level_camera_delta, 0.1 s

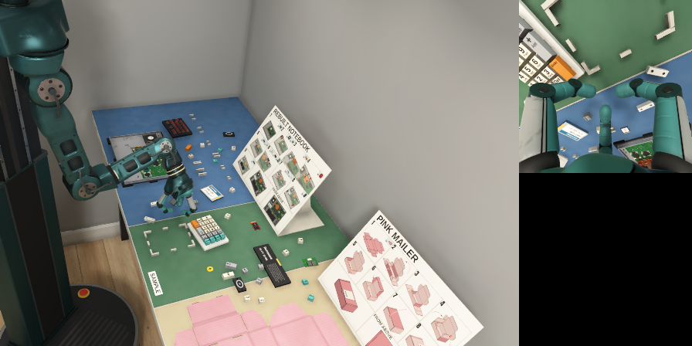R -127 1095 1164, 0 100 0, -83 0 55, 32, tips 0 -24 136, 21 12 137, -21 12 137. Base. Camera 1139, 8 61 79, 99 -14 0

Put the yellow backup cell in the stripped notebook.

R529500454500519500501t500500501i500500500m500500500 B500500500
